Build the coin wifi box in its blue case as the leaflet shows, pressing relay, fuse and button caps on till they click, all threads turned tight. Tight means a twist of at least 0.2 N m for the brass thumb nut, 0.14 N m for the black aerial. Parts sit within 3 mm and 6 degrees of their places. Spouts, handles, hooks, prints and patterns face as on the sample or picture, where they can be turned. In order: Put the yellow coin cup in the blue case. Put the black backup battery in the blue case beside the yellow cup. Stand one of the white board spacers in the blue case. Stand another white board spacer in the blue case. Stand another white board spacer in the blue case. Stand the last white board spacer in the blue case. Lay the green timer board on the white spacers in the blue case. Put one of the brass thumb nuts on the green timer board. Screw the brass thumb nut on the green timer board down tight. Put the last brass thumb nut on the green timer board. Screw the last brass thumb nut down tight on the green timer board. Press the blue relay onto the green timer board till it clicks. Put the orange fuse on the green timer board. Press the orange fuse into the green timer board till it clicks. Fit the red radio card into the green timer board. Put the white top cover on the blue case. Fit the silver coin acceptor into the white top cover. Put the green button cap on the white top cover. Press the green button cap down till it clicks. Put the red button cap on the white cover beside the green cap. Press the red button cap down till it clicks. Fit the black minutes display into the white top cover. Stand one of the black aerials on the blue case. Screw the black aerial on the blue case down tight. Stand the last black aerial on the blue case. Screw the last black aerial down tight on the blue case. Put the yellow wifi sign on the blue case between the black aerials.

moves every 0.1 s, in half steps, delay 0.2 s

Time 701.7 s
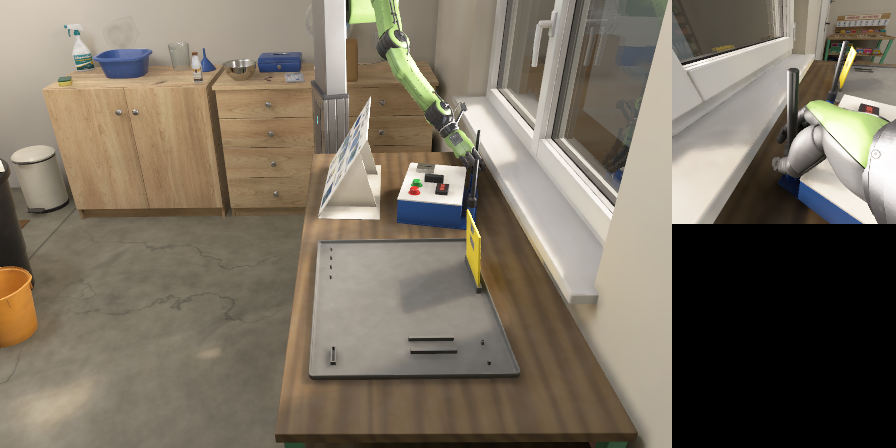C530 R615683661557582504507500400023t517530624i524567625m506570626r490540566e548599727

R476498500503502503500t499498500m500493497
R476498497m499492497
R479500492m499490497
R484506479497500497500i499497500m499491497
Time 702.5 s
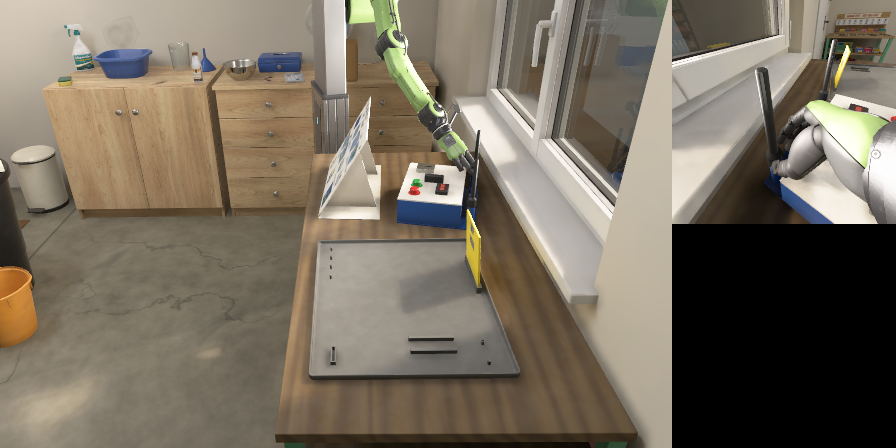C530 R610685657556582503507499400026t515524625i524567626m506564624r490540566e548600727

R527502500497502497500t502506500i500501500
R525502501t503508500
R521498505t503509499
R510490518503498503500t503509499
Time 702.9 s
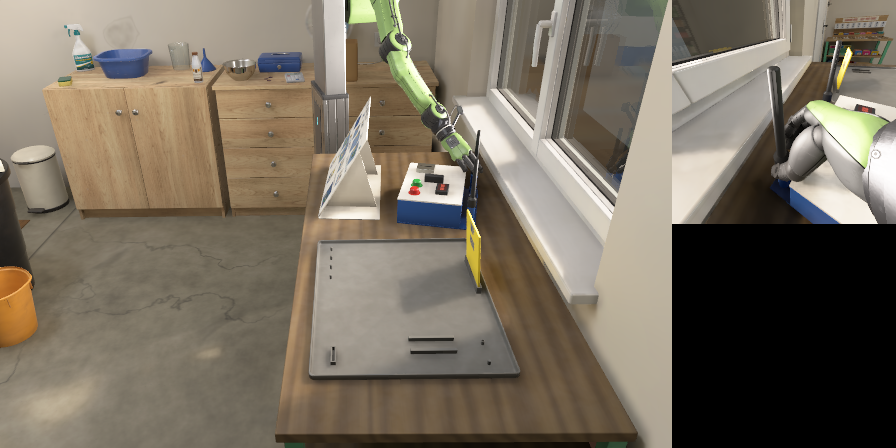C530 R614685657558581501506498400031t513521625i523567626m506567625r490540566e551603729

R501486531505496503500t501503499
R490490525505498503500t499498500
R484498512504500504500
R481500503
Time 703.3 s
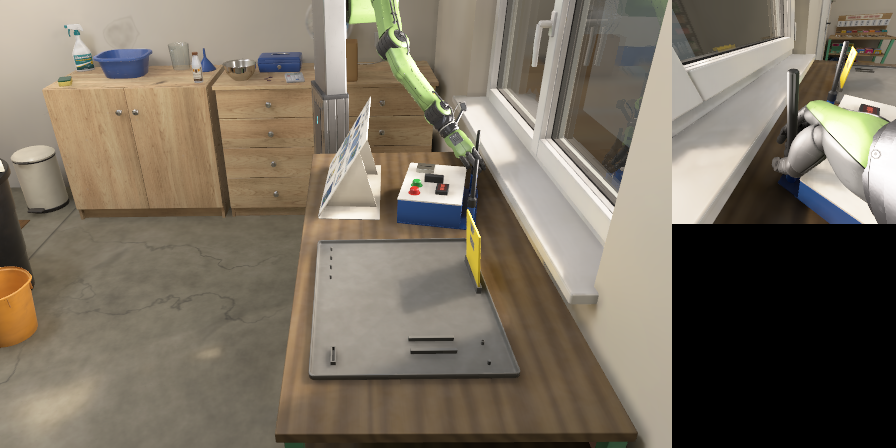C530 R615683661556582504507500400024t516530624i523568626m506570626r490540566e548599726

R477498499503500503500m500493498
R476498497t500499500m499491497
R478500493m499490497
R484506479497502497500i500497499m499491497
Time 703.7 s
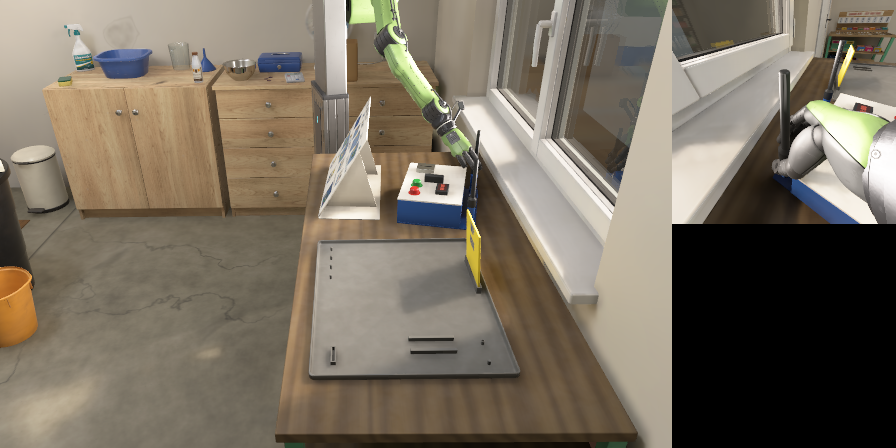C530 R612683661555583506507502400029t515527624i524569626m507573627r490540566e546596724

R493514471493502495500m500494498
R507512481493502495500m500501500
R517506493m500504501
R524502500497502497500t501504500m500504502
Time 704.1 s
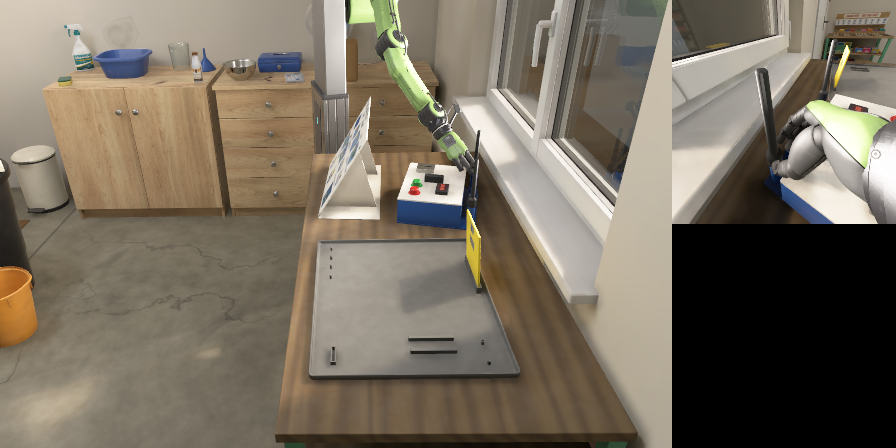C530 R610685657556582503507499400026t515523625i524567625m506563624r490540566e548600727

R525502501497502497500t503506500
R525500501t503508499
R520496504t503509499
R510490518501498501500t503509499
